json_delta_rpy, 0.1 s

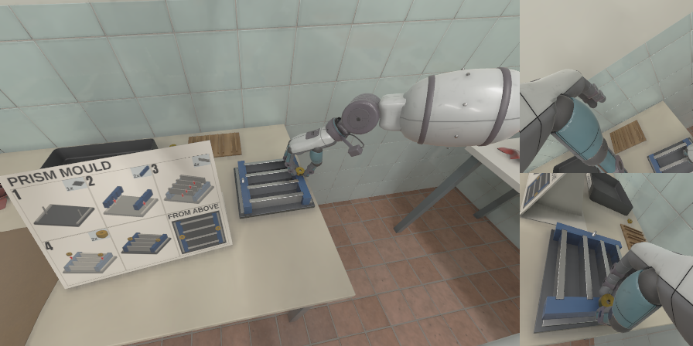R 616 -233 75, -1 0 -100, 50 87 -1, 18, tips 21 36 153, 30 75 154, 6 74 155. L 664 -72 588, 0 0 -100, -100 0 0, 119, tips 22 14 152, 30 -130 154, 6 -130 154. Base. Head -11 49. Camera 203 -16 574, 65 -13 -75, -20 -98 0

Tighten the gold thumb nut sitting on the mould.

{"right": {"position": {"x": 0.0, "y": 0.4, "z": -0.1}, "rotation": {"roll": 0.1, "pitch": -0.1, "yaw": -5.6}, "grip": 0.03}}
